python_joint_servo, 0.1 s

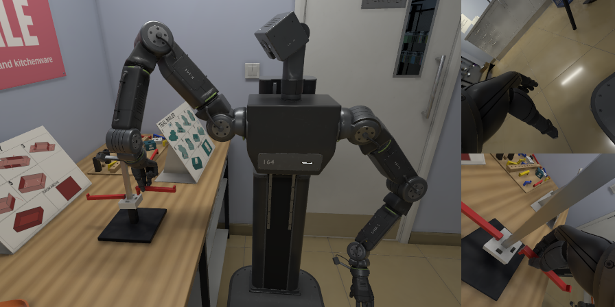R joints 0 146 -44 130 131 -66 171, 186 -450 954, 9 6 -99, -100 -2 -9, 7, tips 13 28 105, 16 49 106, 4 48 105, -8 34 55, -18 33 50. L joints -14 46 -68 82 -58 -40 123, 171 269 468, 0 0 -100, -100 0 0, 81, tips 13 10 103, 18 -89 104, 3 -90 105, -11 -90 102, -24 -88 86. Torso joints 667. Base. Camera 912 -102 1386, -91 -9 -39, -9 100 -2
right.servo_j([-0.003, 2.545, -0.763, 2.267, 2.287, -1.149, 2.988])
right.gripper.move(0.007)
right.move_thumb(0.013, 0.028, 0.105)
right.move_index(0.016, 0.049, 0.106)
right.move_middle(0.004, 0.048, 0.105)
right.move_ring(-0.008, 0.034, 0.055)
right.move_little(-0.018, 0.033, 0.050)
left.servo_j([-0.243, 0.811, -1.179, 1.439, -1.017, -0.691, 2.147])
left.gripper.move(0.081)
left.move_thumb(0.013, 0.010, 0.103)
left.move_index(0.018, -0.089, 0.104)
left.move_middle(0.003, -0.090, 0.105)
left.move_ring(-0.011, -0.090, 0.102)
left.move_little(-0.024, -0.088, 0.086)
torso.move(0.667)
base.move(0.000, 0.000, 0.000)

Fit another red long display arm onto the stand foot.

right.servo_j([-0.007, 2.512, -0.794, 2.251, 2.233, -1.120, 2.942])
right.gripper.move(0.000)
right.move_thumb(0.014, 0.043, 0.100)
right.move_index(0.016, 0.041, 0.103)
right.move_middle(0.004, 0.042, 0.103)
right.move_ring(-0.008, 0.034, 0.056)
right.move_little(-0.018, 0.033, 0.051)
